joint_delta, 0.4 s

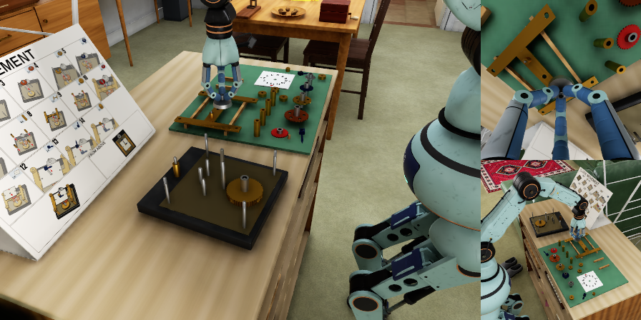R joints -3 32 88 -1 52 -108, 538 29 87, 0 0 -100, -37 93 0, 9, tips 0 -12 146, 11 6 146, -11 7 146. Torso joints 268. Base. Camera 240 786 500, 25 -75 -61, -95 -31 -1

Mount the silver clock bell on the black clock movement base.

R373527433482543488491t500506497i491496496m510495495
